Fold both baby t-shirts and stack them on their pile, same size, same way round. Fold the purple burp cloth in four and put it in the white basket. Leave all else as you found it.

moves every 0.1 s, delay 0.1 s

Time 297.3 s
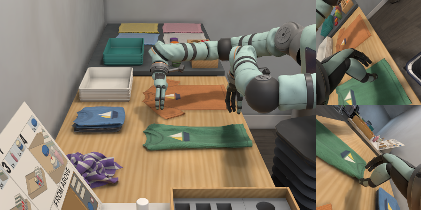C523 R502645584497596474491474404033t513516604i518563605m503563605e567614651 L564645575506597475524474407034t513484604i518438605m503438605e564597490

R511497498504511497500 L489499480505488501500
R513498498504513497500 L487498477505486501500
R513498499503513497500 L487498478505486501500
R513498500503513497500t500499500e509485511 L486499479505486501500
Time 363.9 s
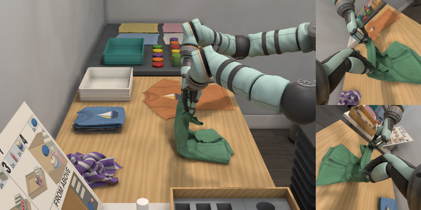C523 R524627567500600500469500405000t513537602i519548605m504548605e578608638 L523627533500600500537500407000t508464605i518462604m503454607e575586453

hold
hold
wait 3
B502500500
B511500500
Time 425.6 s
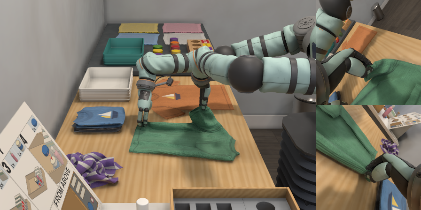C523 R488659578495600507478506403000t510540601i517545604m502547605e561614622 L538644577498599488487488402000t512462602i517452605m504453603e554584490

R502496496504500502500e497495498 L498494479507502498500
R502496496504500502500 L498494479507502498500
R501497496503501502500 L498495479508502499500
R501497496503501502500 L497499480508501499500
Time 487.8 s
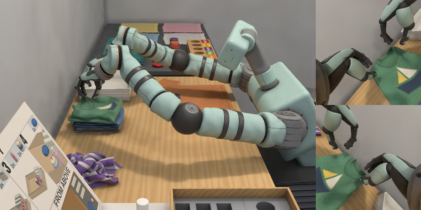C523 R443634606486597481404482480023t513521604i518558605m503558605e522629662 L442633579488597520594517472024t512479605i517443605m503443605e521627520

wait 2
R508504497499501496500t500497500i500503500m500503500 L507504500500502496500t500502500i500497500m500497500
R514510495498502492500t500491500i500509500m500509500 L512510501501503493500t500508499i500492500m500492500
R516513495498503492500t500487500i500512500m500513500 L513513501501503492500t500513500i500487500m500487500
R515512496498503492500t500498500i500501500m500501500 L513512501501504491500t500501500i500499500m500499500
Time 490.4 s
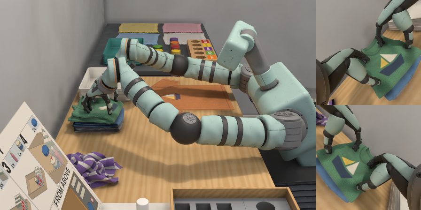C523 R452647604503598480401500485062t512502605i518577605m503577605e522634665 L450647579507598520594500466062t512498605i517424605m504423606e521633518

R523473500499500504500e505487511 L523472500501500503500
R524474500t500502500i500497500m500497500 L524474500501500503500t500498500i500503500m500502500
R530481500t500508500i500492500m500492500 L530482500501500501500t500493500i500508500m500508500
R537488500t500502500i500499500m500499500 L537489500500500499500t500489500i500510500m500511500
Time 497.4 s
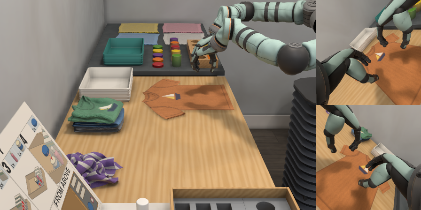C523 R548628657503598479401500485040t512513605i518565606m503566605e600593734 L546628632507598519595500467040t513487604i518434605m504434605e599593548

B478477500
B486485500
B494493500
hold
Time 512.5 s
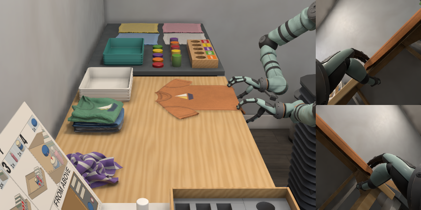C523 R583671682417556496444417497057t512504605i518575605m503574605e636636753 L583671623417556505556583496059t512496604i518425605m503425605e632636552

Li500504500
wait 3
Rm500499501
Li499505500
hold
R499498500500500501500 L499498500500500501500
R495497499500500503500 L495497500500500503500e494497503
R490495499499500504500t500501500 L490495499500500504500t500499500i500502500
R488493499499500504500i500501500e492496496 L488493500500500504500
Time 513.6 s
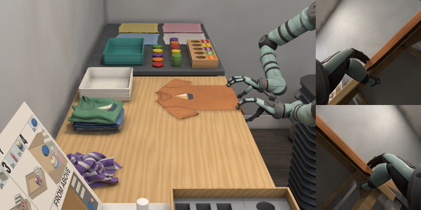C523 R582670682416554496446416497056t512504605i518573605m503574605e635636753 L581670623416554505553584496056t512496604i517428605m503427605e631635553

R490491499500500504500t500503500i500498500m500498500 L489491500501500504500t500497500i501501500m500502500
R495490500t500505500i500497500 L495490500t500495500i500504500
R499489500t501500500i500500499m500499500 L499489500t500499500i500501500m500501500
R501488500t500501500i500499500 L501489500t500499500i500501500
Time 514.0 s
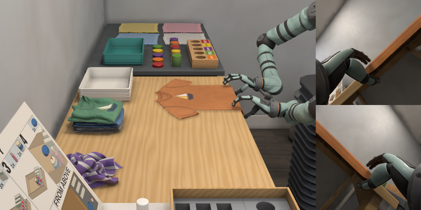C523 R578667682414550496450413498051t513507605i518571605m503572606e633634752 L577667623414550505550587497051t513493604i517431605m503428605e630634553

R502489500t501511499i500493500m500495499 L502489499t501489499i500507499m500504499
R502490501t500503500i500496501m500497500 L502489499t500497500i500503500m500503500
R502490500t500504500i500495500m500495500 L502490500t500501500i500504500m500505500
R502491500t499497500i500497500m500495500 L502491501m500505500
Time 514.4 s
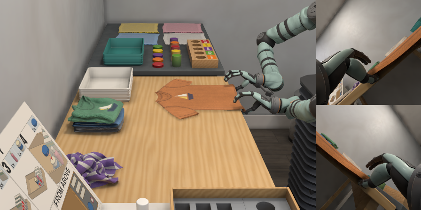C523 R578663682414550496450414498043t513512604i518567606m503569605e633633753 L578663623414550505550586497044t513489604i517435605m503431605e629632551

R502493500t500508499i500495499m500498499 L502493500t500503500i500504500m500505500
R502496500t500510499i500494499m500499499 Lm500505500
R503499500t500502500i500497500m500497500 L502499500i500505500m500505500
R503501500i500496501m500496501 L503501500i500504500m500505500
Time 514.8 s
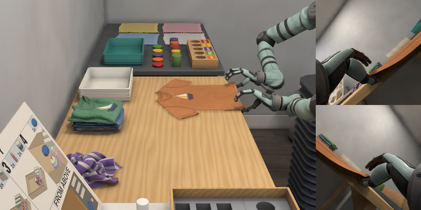C523 R579661682414550496450414498033t513518604i518562605m503566604e633632754 L578661623414550505550587497043t513493604i517438605m504437605e629631551

R502502500i500497501m500493501 L503501500i500504500m500505500
R502502500i500495500m500495500e498499498 L503501500i500504500m500505500
R503501500i500493500m500495500 L503502500i500504500m500505500
R503501500m500495500 L503502500i500504500m500505500
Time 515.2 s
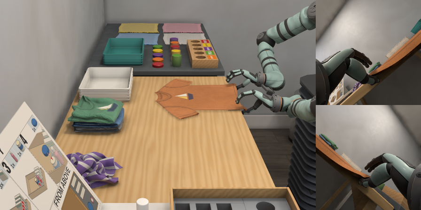C523 R580662682414550496450413498031t513514604i518557606m504559605e633632754 L579662623414550505550587497037t513493604i517443605m504443605e630632551

R503502500i500494500m500495500 L503502500i500504500m500505500
R503502500i500495500m500495500 L502502500i500504500m500505500e498499502
R502502500i500493500m500495500 L502502500i500504500m500505500e497499502
R502502500i500493500m500495500 L502502500i500505500m500505500
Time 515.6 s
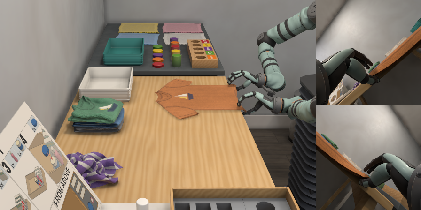C523 R580663682414550496450413498025t513514604i518550606m504553605e633633753 L580663623414550505550587497032t513493604i517448605m504449605e630633551

R503501500i500493499m500495500 L502501499i500505500m500505500
Ri500493499m500495500 Li500505500m500505500
Ri500494499m500495500 L502499500i500505500m500505500
Ri500495499m500494500 Li500505500m500505500
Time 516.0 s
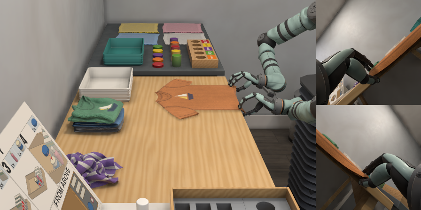C523 R581664682414550496450413498018t513514604i518542605m504547606e634634753 L580664623414550505550587497026t513493604i517453605m504455605e630633551

Rm500494500 Li500505500m500505500
Rm500494500 Li500506499m500505500
Rt500507500i500498499m500498499 Lt500491500i500504499m500502499
Rt501522496i498490495m500495496 Lt501475497i499512495m501507496
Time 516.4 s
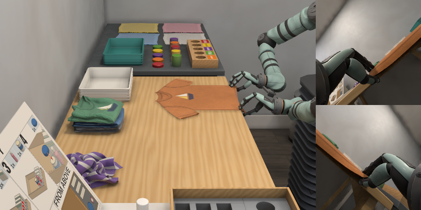C523 R581664682414550496450413498013t513514604i518539604m503541606e634634753 L581664623413550505550587497021t513493604i518459605m503459606e630633552

R500500500t503534489i497482490m501491494 Lt503463490i498520489m501512492
Rt504536484i496482488m501488493 Lt504463486i496523486m501515492
Ri496483489m502489495 Lt503471487
Ri496482488 Lm501511494
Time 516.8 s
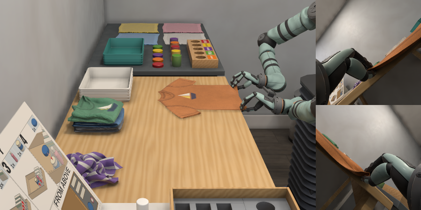C523 R581664682414550496450413498000t512525604i518535603m504535602e634634753 L581664623413550505549587497000t514474603i517463604m504463604e630633552

Rt505533484 Lt503471487
Rt505534484m501492495 Lt503471486
Lt503471486
Lt503471486i496522486
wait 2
R500488500500500498500 L501491499500500497500
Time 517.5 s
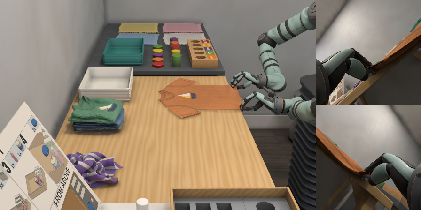C523 R581664682414550496450414498000t512526604i518536603m504535603e634634753 L581663623413549505549587497000t514473603i518462604m504464604e630633552

R501476501500500494500 L501479499500500493500
R500471501500500492500e493482509 L500472500499500491500
R500470500501500491500e491481507 L500470500499500491500e492481493
R499470500501500490500e492481506 L499470500500500490500e492480494
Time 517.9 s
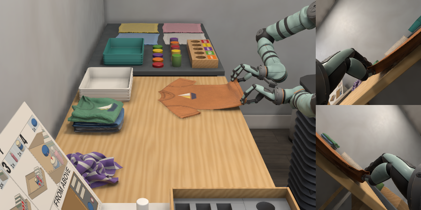C523 R581655683419558496442419498000t512526604i518537604m504535603e632629756 L581655623419559505559581496000t514473603i518462604m504466603e629629549

R498471500500500490500e493482505 L498471500500500490500e493481495
R498471500500500490500e493483504 L498471500499500490500e493482496
R498471500501500490500e492483503 L498471500499500490500e493483497
R498471500501500490500e491483501 L498470500499500490500e492482498
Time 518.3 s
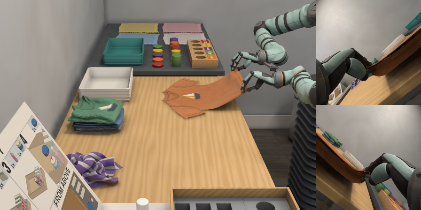C523 R580643683429571497430429497000t512528603i518537604m504535603e629621759 L580643623429571504570571496000t514473603i518462604m504466603e626620546

R498470500501500490500e491482500 L498470500499500490500t503470485e492481499
R498469500501500490500e491480499 L498470500500500490500e492480500
R498469500500500490500e490479498 L498469500500500490500e492479501
R498470499500500490500e490478498 L498469500499500490500e490477502
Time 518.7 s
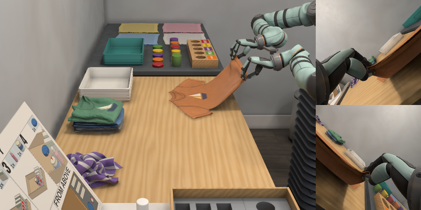C523 R579631683441581497419441496000t511528603i518537604m504535603e626613760 L579631623441581504581559495000t514473603i518462604m504466603e623612545

R497470499501500489500e489476497 L497470500499500489500e490475503
R497470500501501489500e490474496 L497470500500500489500e491474503
R497470500501501490500 L498470500500500490500e493473503
R498470500500500492500 L499470500499500492500
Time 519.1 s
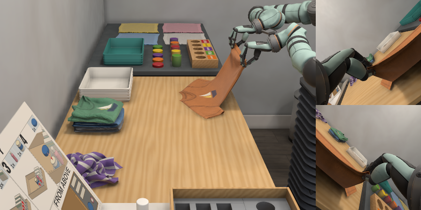C523 R578618682455589498411455496000t511529603i518537604m504536604e621603758 L577618623455589503589545495000t514473603i518462604m504466603e619602546

R499469500500500493500m501490494 L499470500499500493500
R500470500500500494500t506530484 L499470501500500494500
R499470500500500494500 L499470500500500494500
R499470500501500494500 L499470500500500495500
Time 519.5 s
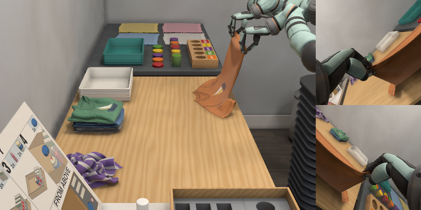C523 R577606683464593498407464496000t511530603i518537604m504537605e619591757 L577606623464593502593536494000t514473603i518462604m504466603e616590547

R499470499501500495500 L498470500500500495500
R499470499500500495500 L498470500499500494500
R499470500500500495500 L499470500499500495500
R500472501500500497500 L500472500500500497500
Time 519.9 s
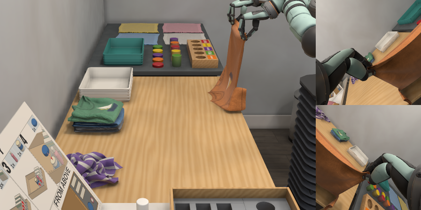C523 R576593682472596499404472496000t511531603i518537604m504537605e618580756 L576593623473596501596527494000t514473603i518462604m504466603e616579549

R501475500 L501475500
R501476500 L502476500
R501477500 L502476500
R501476500 L501476500e499490506
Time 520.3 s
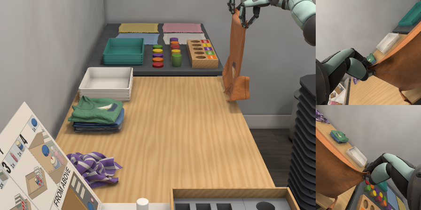C523 R576583683474597499404474496000t511531603i518537604m504538605e618572754 L576583623474597502596526494000t514473603i518462604m504466603e616571550

R502477500 L501478500e499492505
R502486500 L501486500e499496503
Le499500502
Re497505498
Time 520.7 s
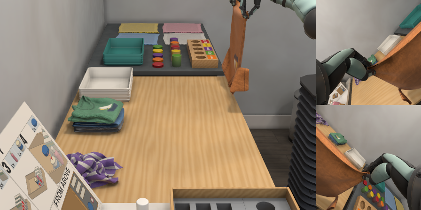C523 R576576683474597499404474496000t511531603i518537604m504538605e619567753 L576576623474597502596526494000t514473603i518462604m504466603e617567552

R501498499
hold
hold
hold
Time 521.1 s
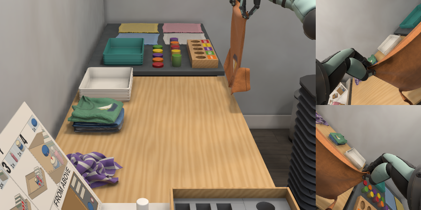C523 R576576682474597499404474496000t511531603i518537604m504538605e618568753 L576576623474597502596526494000t514473603i518462604m504466603e616567552

hold
hold
hold
R501499500 B500504500
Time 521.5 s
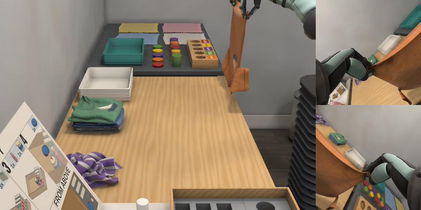C523 R576576682474597499404474496000t511531603i518537604m504538605e618568753 L576576623474597502596526494000t514473603i518462604m504466603e616567552

B500512500
B499522500
B499532500
B499540500
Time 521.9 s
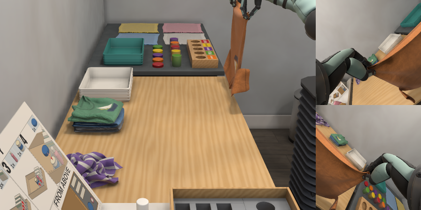C523 R576576677474597498404474496000t511531603i518537604m504538605e618568748 L576576618474597501596526494000t514473603i518462604m504466603e617567547

B499548500
B498554500
B498559500
B498563500
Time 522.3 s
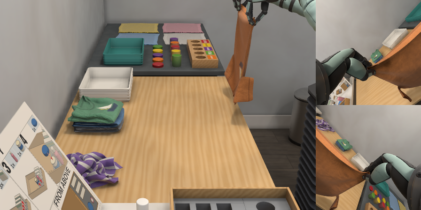C523 R577576654474597499404474496000t511531603i518537604m504538605e619568727 L576576595474597502596526494000t514473603i518462604m504466603e617567526

B498566500
B498568500
B498569500
B499568500
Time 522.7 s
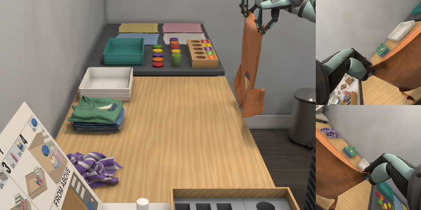C523 R578576625474597499404474496000t511531603i518537604m504538605e620568699 L577576565474597502596526494000t514473603i518462604m504466603e618567498

B499564501
B498560501
B498555500
B499548500
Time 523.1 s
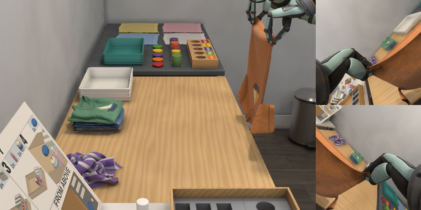C523 R578576596474597499404474496000t511531603i518537604m504538605e620568670 L578576536474597502596526494000t514473603i518462604m504466603e618567469

B499541500
B499533500
B499524500
B499514500
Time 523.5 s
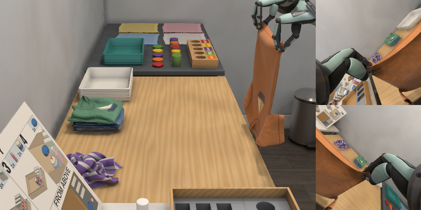C523 R579576579474597499404474496000t511531603i518537604m504538605e621568651 L578576519474597502596526494000t514473603i518462604m504466603e619567451

hold
hold
hold
hold
